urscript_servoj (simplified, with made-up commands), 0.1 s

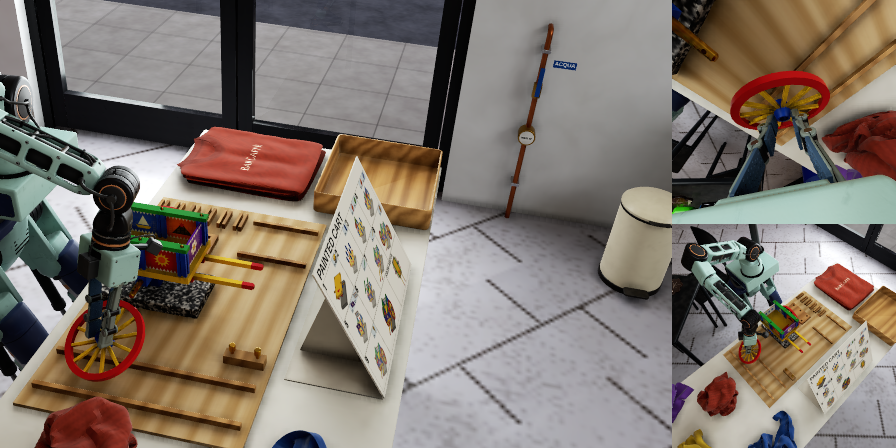R joints -98 -59 -113 103 -73 73 -48, 392 -353 103, -12 -21 -97, 87 -50 0, 26. Torso joints 365. Base. Camera 945 -1278 1070, -12 81 -57, 98 20 7
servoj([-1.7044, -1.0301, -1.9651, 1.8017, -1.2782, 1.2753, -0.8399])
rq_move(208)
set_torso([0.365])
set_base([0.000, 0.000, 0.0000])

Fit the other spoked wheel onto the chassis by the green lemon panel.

servoj([-1.5434, -1.1094, -1.8204, 1.7501, -1.1103, 1.2634, -1.1663])
rq_move(230)
